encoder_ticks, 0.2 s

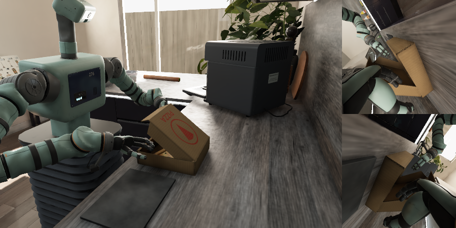R joints 21 67 -39 136 10 -29 -15, 441 -154 82, 96 6 -29, -7 100 0, 46, tips 13 9 105, 17 68 106, 4 68 105. L joints 9 47 -21 136 45 -39 -56, 438 140 87, 95 -9 -29, 8 100 -2, 46, tips 13 -10 104, 18 -69 106, 4 -68 105. Torso joints 272. Base. Camera 763 -748 456, -35 87 -34, 93 37 -1
2284,2812,1605,3600,2165,1722,1882,46,13,9,105,17,68,106,4,68,105,2149,2581,1811,3600,2565,1603,1408,46,13,-10,104,18,-69,106,4,-68,105,272,0,0,2048

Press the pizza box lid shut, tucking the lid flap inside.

2519,2916,1477,3539,2444,1718,1897,46,13,9,105,17,68,105,4,69,106,2278,2662,1844,3617,2750,1387,1645,46,12,-10,104,18,-69,106,3,-68,106,272,0,0,2048
